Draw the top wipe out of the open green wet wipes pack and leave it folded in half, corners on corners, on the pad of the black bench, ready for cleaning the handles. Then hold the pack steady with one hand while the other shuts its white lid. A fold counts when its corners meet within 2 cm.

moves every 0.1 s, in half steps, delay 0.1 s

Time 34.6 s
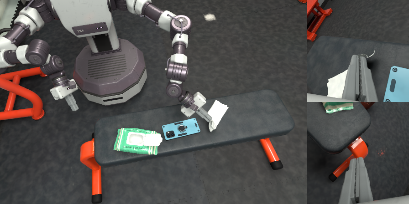C558 R398699363528577444468452418000e320644399 L554710354572550453432565465002e519653446

L508476519467482503500
L506476521467482503500e510504515
L507476522467482503500e510506515
L507476522467482503500
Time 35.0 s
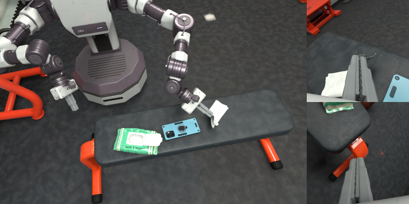C558 R398699363528577444468452418000e320644399 L555706357577541452437552443002e523655451

L507478522470482503500
L505476519471484502500
L505482516476486501500
L504488512483490501500
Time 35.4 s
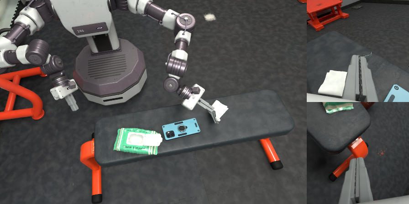C558 R398699363528578444468452418000e320644399 L557702362582533454444537426002e525657454

hold
L500494503
L498496501
hold
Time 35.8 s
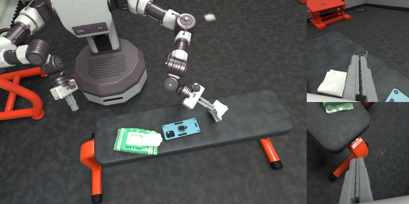C558 R398699363528577444468452418000e320644399 L558701362584531455446533422002e525658455

hold
hold
L514486525501480492500
L525480539502470486500
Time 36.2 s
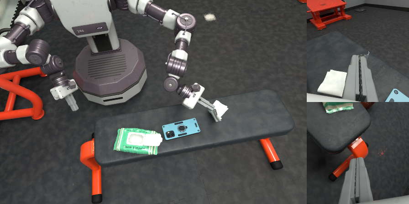C558 R398699363528577444468452418000e320644399 L558700363584531455447533422002e525658455

L504496505500506503500
L474514464494548522500
L489502489497520510500
L519484534503466485500
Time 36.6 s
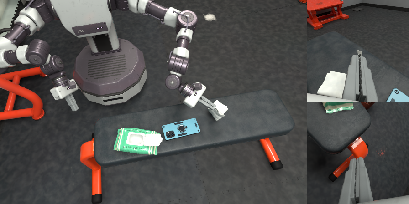C558 R398699363528577443468452418000e320644399 L558701362579533448439530426002e527656458

L508492517503480490500e481532479
L476512473497532515500e526476536
L485504484496524511500e520472525
L515482529503472485500e475530468
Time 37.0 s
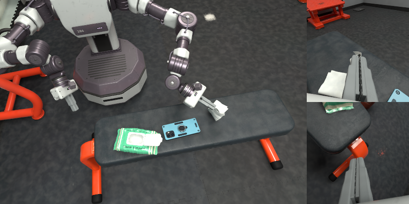C558 R398699362528577444468452418000e320644399 L558701362579533449440530426002e527658458

L514488527e462544451
L487506490502500499500
L476508473497520510500
hold
